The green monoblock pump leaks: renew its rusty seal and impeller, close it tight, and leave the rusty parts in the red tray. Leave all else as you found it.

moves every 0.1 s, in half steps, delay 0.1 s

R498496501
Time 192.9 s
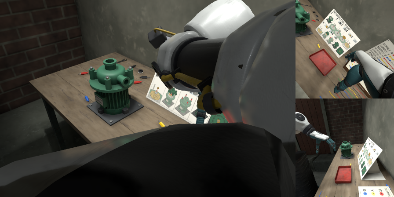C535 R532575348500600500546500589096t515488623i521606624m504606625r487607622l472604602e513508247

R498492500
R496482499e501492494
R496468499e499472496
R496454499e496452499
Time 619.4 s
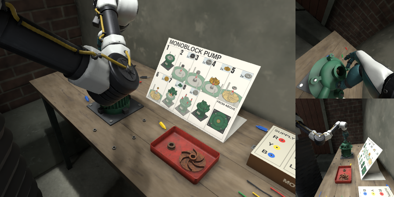C535 R460589452500600503429498570067t515496625i519600626m505556607r490540566l479539559e478563359

Rm501497486
Rm500499496
hold
Rm500500499
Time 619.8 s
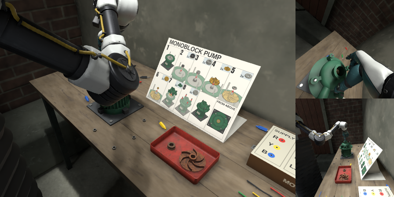C535 R460589452500600503429498570071t515488623i515604624m506543575r490540566l479539559e478563359

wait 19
R514498495500508500500t500503501i500499500
R531498493500516500500t500506502
R546502491500522500500t500510502i500495501m500500499
R552504488500524502500t500505501m500501500
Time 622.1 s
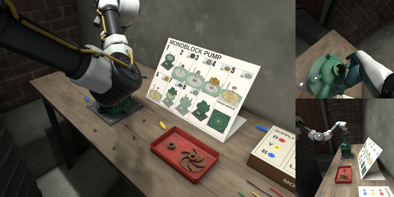C535 R464589452501600503433498574066t515490624i515600625m506543574r490540566l479539559e481562357

R555508487500528502500t500507502i500497501m500500499
R555510487500528502500t500502500i500503499m500500501
R551514484497528503500i500503498
R549518483497528503500t500499498i500498498
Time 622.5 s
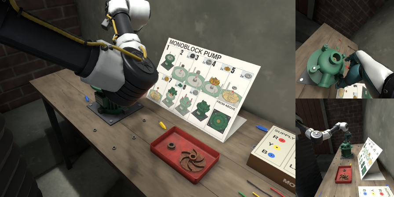C535 R476591449499600502449498586055t515498626i515594627m506544574r490540566l479539559e489556350

R548524483497528503500t500500499
R546528481497526505500t500502500i500496498
R540532479499524506500t500505500
R534536478499524506500i500496495
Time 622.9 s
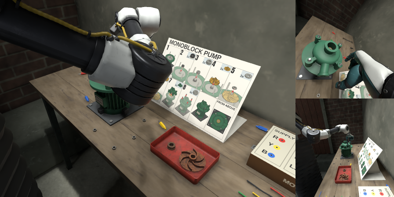C535 R486597446496600500467499594053t515499624i515591625m506544575r490540566l479539559e495550343

R529542476498524508500t500503499
R525544475498522508500t500504495i500496492
R519546474499520506500t500505492
R515548475499518506500t500504493i500496492
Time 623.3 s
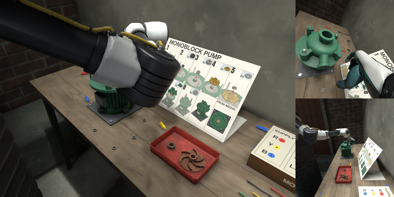C535 R493606441490600500484499599045t515505623i515586619m506544575r490540566l479539559e498548338

R511550474499516506500t500504492
R506550475499516506500t500505498i500496499m500500499
R504548474499516504500t500512497i501490499m500500497r500500498l500500498
R502550474499514504500t501505493i501496495m500500499r500500501l500499500
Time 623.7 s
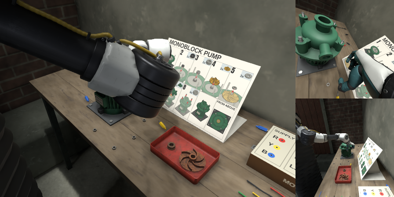C535 R496617436486599500496499600036t515511614i515581612m506544574r490540566l479539559e496551333

R500550473500514502500m500500501r500500501l500500501
R499550473500514502500i500501497
R496550474500512502500t500502498i500497499
R496550476500512500500t501509499i500495500
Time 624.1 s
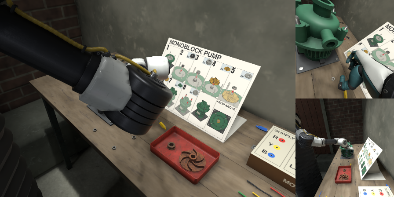C535 R497628430483599501507500600028t516517607i516576608m506544574r490540566l478539560e493557329

R497544479500512500500t501507499i501495500
R497536481500510500500t501503500i501495500
R497520487i501495500
hold
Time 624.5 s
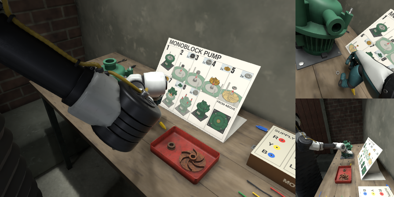C535 R496638426483598502515500599018t517524606i517570608m506544574r490540566l478539560e488563326

Rt500503500i500498500
Rt500504500
Rt500502499i500497499l501500499
Rt500502500i499500500
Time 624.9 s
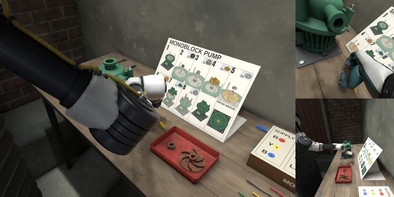C535 R496639425483599503516500599015t517525607i518567608m506544574r490540566l478539560e488563325

R498496501t500502499i500497499m500500499r500500499l500500499
R497496503t500501500i500501500m500499500r499500500l500500501
Rm500500501l500500501
Ri500502501m500500501r500500501
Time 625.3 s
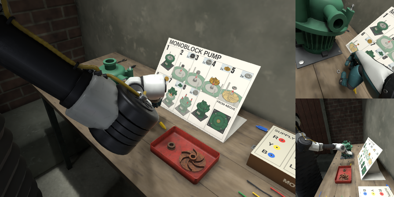C535 R496639425483599503516500599011t517528606i518565607m506543574r490540566l479539560e487564325

hold
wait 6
R494518500502508500500
R489538503502516500500
R489550503500514500500
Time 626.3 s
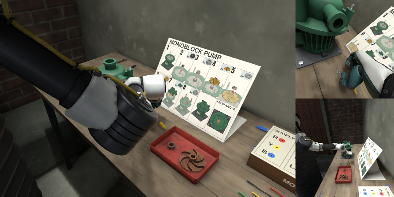C535 R496640426483598503518500598013t517527606i518567608m506543575r490540566l479539560e486565326

R493548502
R498540500500502498500
R498528500500502498500
R498512500
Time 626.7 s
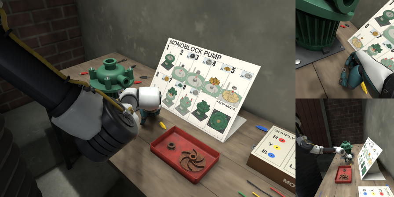C535 R495651426483598505524500597013t517527606i518567608m506543575r490540566l479539560e478573328

hold
hold
R498498500t500505500i500495500
hold
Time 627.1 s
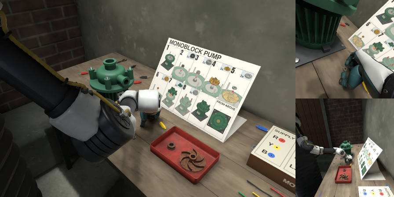C535 R495653426483599505525499597012t517528606i518567608m506543575r490540566l479539560e476574329

Ri500495500
Ri500495500
Ri500495500
Rt500501500i500495500
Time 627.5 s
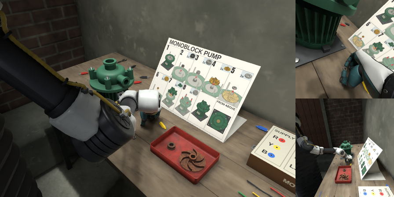C535 R495653426483599505525499597004t517533606i518560608m506543575r490540566l479539560e476574329

Rt500503500i500495500
Rt501500500i500499499r500500499
Rt501502499i501497498m500500498r500500498l500500498
Rt501505497i501495496m500500497r500500497
